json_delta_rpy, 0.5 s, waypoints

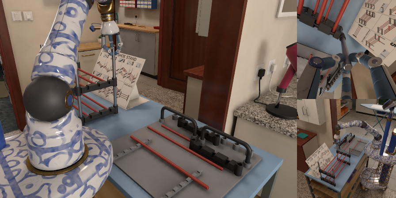R 510 395 1131, 14 0 -99, 99 1 14, 9, tips 0 -13 145, 12 7 145, -10 6 145. Base. Camera -104 -541 1366, 62 68 -40, 75 -67 2

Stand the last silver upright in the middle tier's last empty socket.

{"arm": {"position": {"x": 0.0, "y": 0.0, "z": -14.0}, "grip": 0.06, "thumb": {"thumb_x": 0.0, "thumb_y": 19.2, "thumb_z": -11.1}, "index": {"index_x": -24.1, "index_y": -16.7, "index_z": -19.9}, "middle": {"middle_x": 24.8, "middle_y": -13.0, "middle_z": -17.9}}, "base": {"forward": 0.1, "left": -0.3, "turn_left": 0.0}}
